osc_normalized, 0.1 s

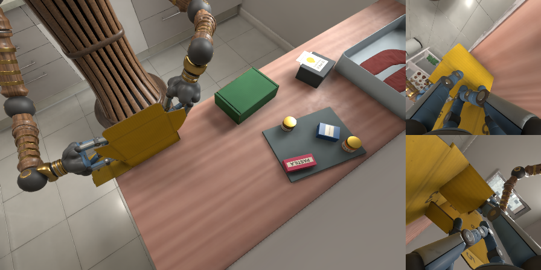R 716 -140 867, 3 99 -16, -1 16 99, 0, tips 0 29 160, 33 -10 189, -1 37 190, -38 -13 190. L 734 115 871, -4 -52 -85, 1 85 -52, 0, tips 0 -26 161, 33 -12 189, -1 -34 190, -32 -3 190. Base. Camera 1217 6 1575, -42 19 -89, 54 84 -8

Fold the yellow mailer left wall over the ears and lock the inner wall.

[-0.053, 0.026, 0.068, -0.085, 0.014, -0.051, 1.00, 0.000, 0.000, 0.000, -0.006, 0.028, 0.003, 0.000, 0.000, 0.000, 0.003, 0.012, 0.005, 0.000, 0.000, 0.000, 0.000, 0.000, 0.000, 1.00, 0.000, 0.000, 0.000, -0.004, 0.007, 0.000, 0.004, 0.006, -0.003, 0.000, 0.000, 0.000, 0.000, 0.000, 0.000]
